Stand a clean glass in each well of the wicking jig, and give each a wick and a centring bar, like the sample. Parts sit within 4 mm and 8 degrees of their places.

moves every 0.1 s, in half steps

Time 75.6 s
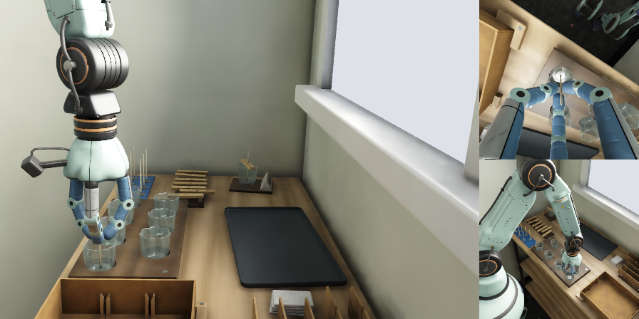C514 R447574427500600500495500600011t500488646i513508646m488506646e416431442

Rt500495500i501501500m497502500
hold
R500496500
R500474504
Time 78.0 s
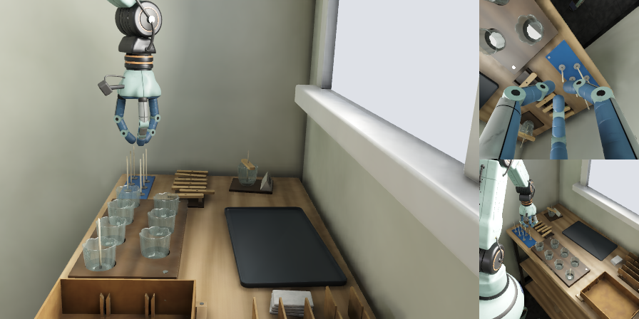C514 R446558518500600499463501593015t500485647i513508646m486507646e406427482

R500536527
R500522509
hold
hold
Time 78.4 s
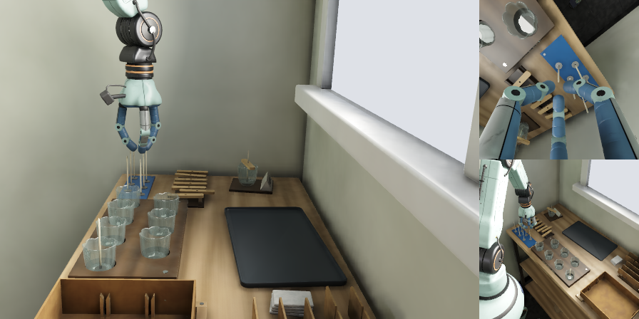C514 R446563522500600500462500592015t500485647i513508646m486507646e408430486

hold
R502516499
R501532497
R501538497
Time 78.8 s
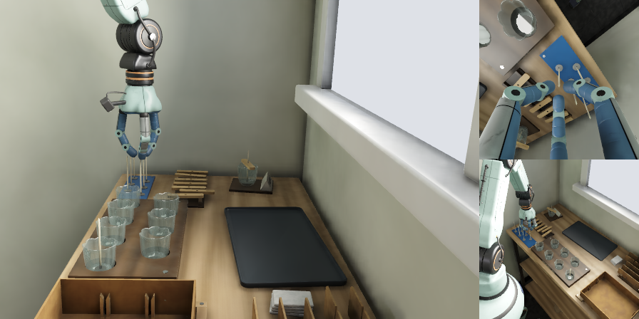C514 R446567521500600500462500592015t500485647i513508646m486507646e410432487

R500538500
R500536500
R500528500
R500516500
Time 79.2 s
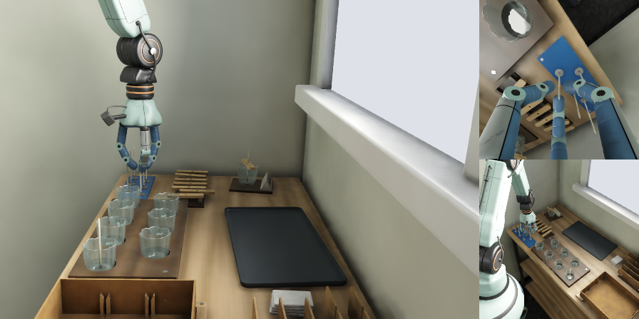C514 R446574521500600500462500592015t500485647i513508646m486507646e414436490

hold
hold
hold
Rt500505500i496498500m504498500
hold
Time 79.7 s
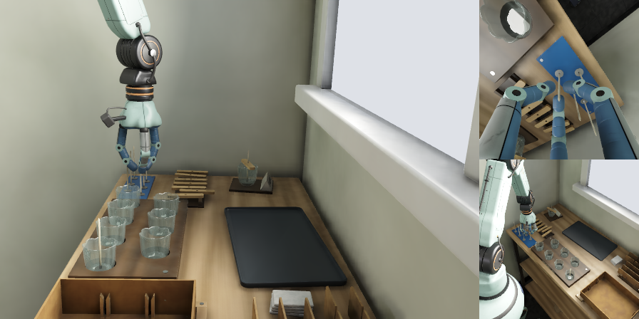C514 R446574521500600500462500592011t500487647i512507646m488506646e415436491

Rt500505500i496498500m504498500
Rt500505500i496497500m504498500
Rt500505500i496497500m504498500
Rt500505500i496497500m504498500
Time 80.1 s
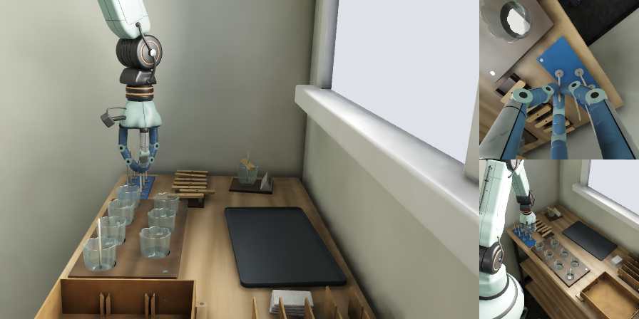C514 R446574521500600500462500592001t500492647i508505647m492504647e415436491

Rt500500499i496497500m505498500
Rt500502498i497498498m503499498
Rt500505497i494497496m506497496
hold
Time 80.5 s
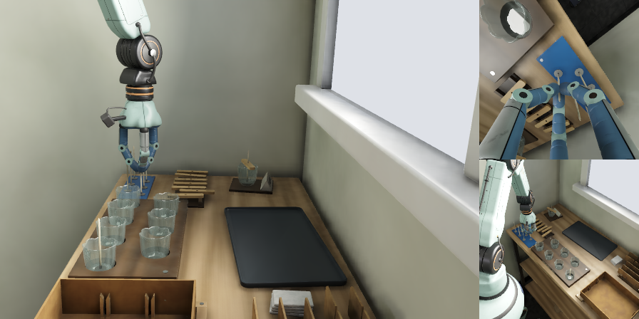C514 R446574521500600500462500592000t500493646i507504647m493504646e415436491

R502486499m505497497
R502460499i495497497
R501434493
R504416480500502500500t500504498
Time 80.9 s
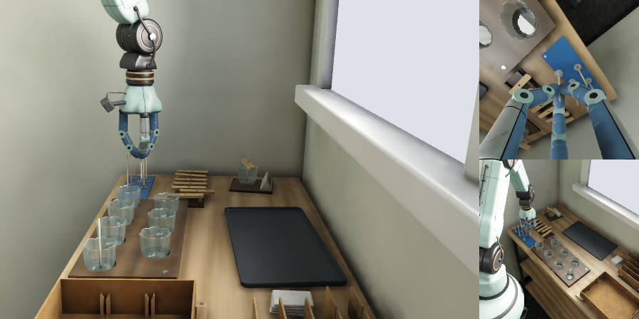C514 R447564520501600500462500592000t500493646i507504647m493504646e410432487

R510420457501506502500
R518440431501508502500
R524464413498510501500
R526488403498512501500
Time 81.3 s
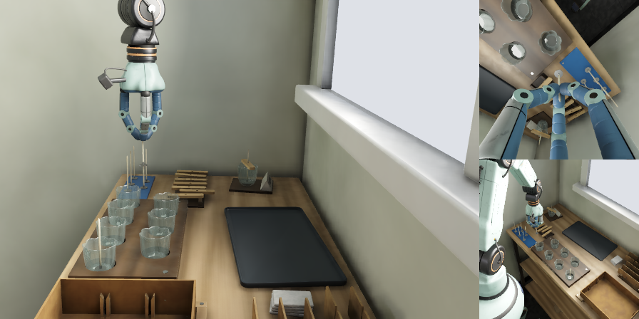C514 R451552505500600500468500595000t500493646i507504647m493504646e403424475

R525504401498512501500
R527508400500512500500
R525510401499512498500
R526510398497512499500
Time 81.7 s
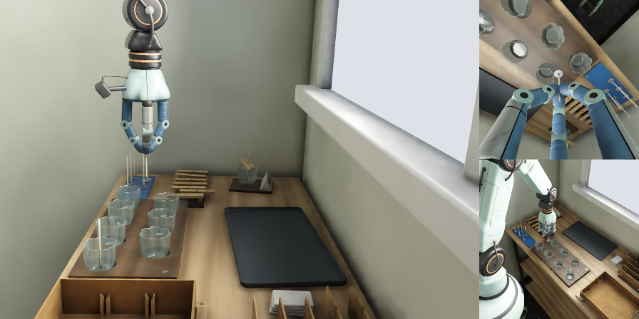C514 R455554486500600501476499597000t500493646i507504647m493504646e404423467

R526510398498512501500
R527510400498512501500
R525510401497512499500
R525510401497512499500
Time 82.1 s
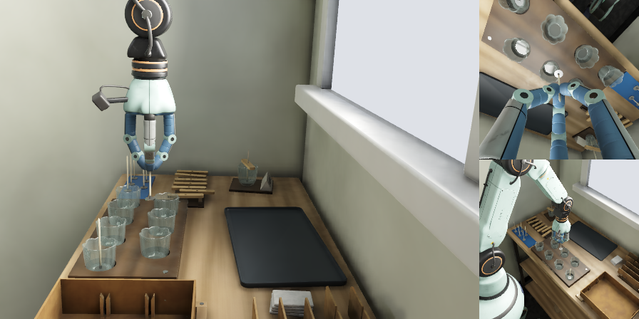C514 R461556461500600501486499599000t500493646i507504647m493504646e408424460

R526510403499512498500
R524510408499512498500
R521508421498510501500
R514506442498508501500
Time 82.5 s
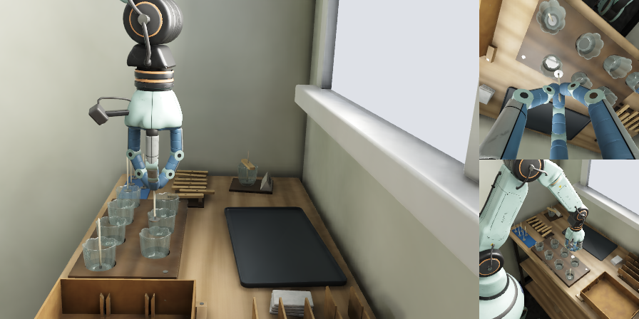C514 R466558442499600501494499600000t500493646i507504647m493504646e412427452

R508502467
R504500485
hold
Ri494496496
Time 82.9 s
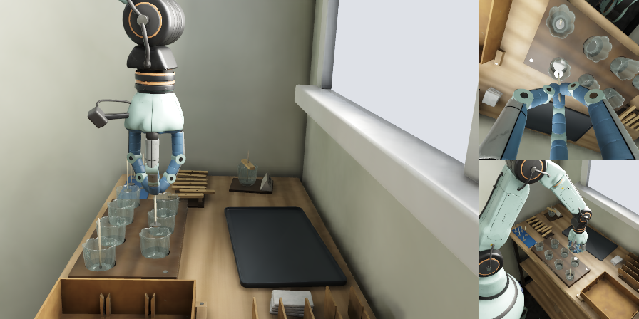C514 R467558439500600500495500600000t500493646i507504647m493504646e413428450

R501500502
hold
R500504500
R500522500
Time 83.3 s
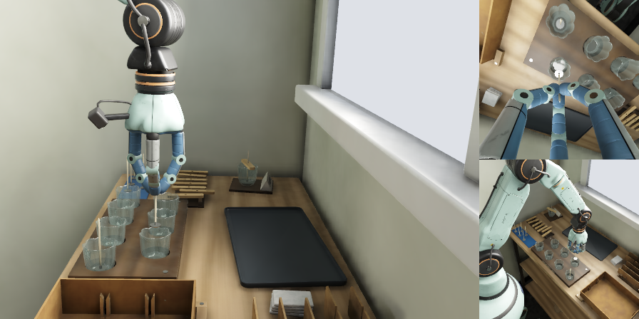C514 R467559439500600500495500600000t500493646i507504646m493504646e414428450

R499540503
R499550503
R498550501
R500540500
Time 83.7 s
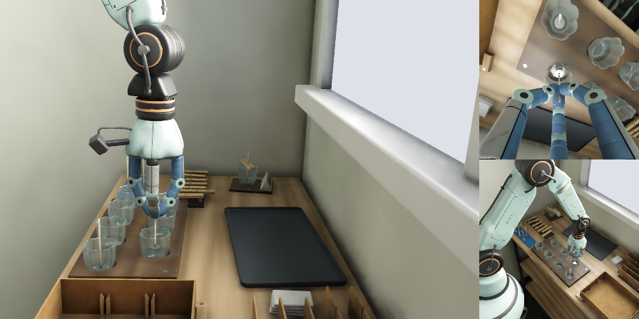C514 R467569439500600500495500600000t500493646i507504646m493504646e420433449

R500528500
R499522498
R501518497
R501510497
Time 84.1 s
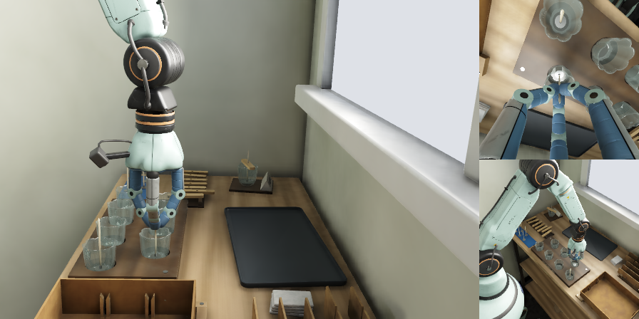C514 R467573439500600500495500600000t500494646i507504646m493503646e423436448

hold
hold
R500502500t500502499i496498498m504498498
R500500500t500501500i499499500m501499500
Rt500499500i501500500m499501500
